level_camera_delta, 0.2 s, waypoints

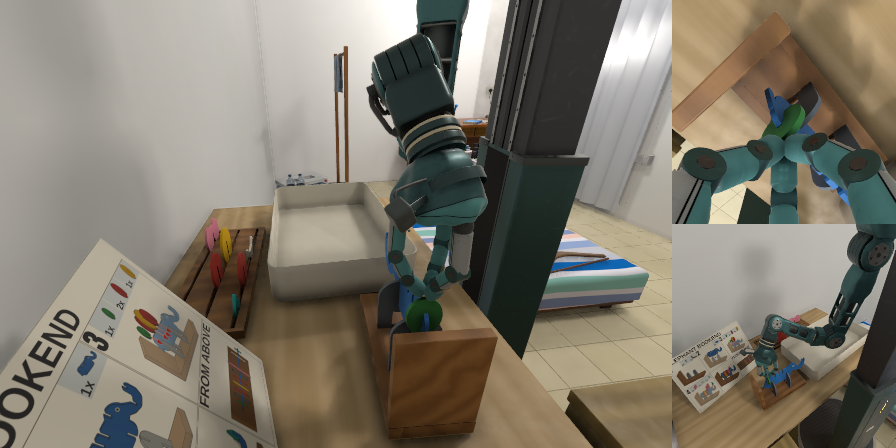R 105 224 303, 0 100 -3, -39 3 92, 1, tips 0 -8 153, 7 4 154, -8 4 154. Base. Camera 404, -1 42 91, 100 2 0

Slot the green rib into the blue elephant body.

R500500495502434500499t500506498i492496496m507496496 B500500500
